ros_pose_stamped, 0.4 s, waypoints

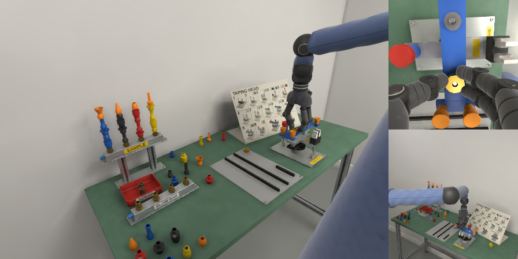R 747 -498 1009, -1 0 -100, -99 -13 1, 14, tips 0 -19 176, 15 13 177, -15 23 178. Base. Camera 41 272 1495, 84 -32 -44, -39 -92 -7
pose: {position: {x: 0.7475, y: -0.4981, z: 1.0087}, orientation: {x: 0.751, y: -0.660, z: -0.003, w: 0.003}}
gripper: {position: 0.0144}
thumb: {thumb_x: 0.0000, thumb_y: -0.0189, thumb_z: 0.1755}
index: {index_x: 0.0152, index_y: 0.0133, index_z: 0.1766}
middle: {middle_x: -0.0152, middle_y: 0.0226, middle_z: 0.1780}
base: {forward: 0.0000, left: 0.0000, turn_left: 0.000}

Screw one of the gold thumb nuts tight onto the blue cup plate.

pose: {position: {x: 0.7473, y: -0.4977, z: 1.0090}, orientation: {x: 0.747, y: -0.665, z: -0.001, w: 0.003}}
gripper: {position: 0.0153}
thumb: {thumb_x: 0.0000, thumb_y: -0.0206, thumb_z: 0.1756}
index: {index_x: 0.0152, index_y: 0.0151, index_z: 0.1767}
middle: {middle_x: -0.0152, middle_y: 0.0245, middle_z: 0.1780}
base: {forward: 0.0000, left: 0.0000, turn_left: -0.001}
